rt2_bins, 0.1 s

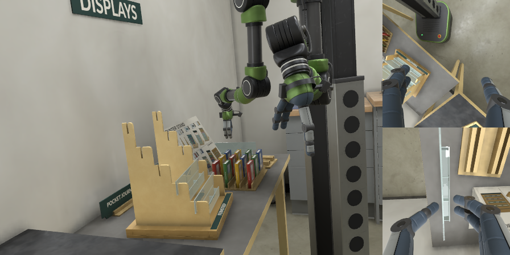R 112 -627 130, 3 6 -100, 49 87 6, 27, tips 0 -22 146, 12 21 146, -12 21 146. L 281 461 326, 0 -26 -97, 0 97 -26, 126, tips 0 75 145, 12 -74 147, -12 -74 147. Base. Camera 665 1210 504, -18 -97 -16, -97 20 -11

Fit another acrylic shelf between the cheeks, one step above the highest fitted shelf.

0 128 127 127 128 128 128 201 128 128 128 128 128 128 128 128 128 128 128 128 128 128 128 0 128 128 128 128 128 128 128 128 128 128 128 128
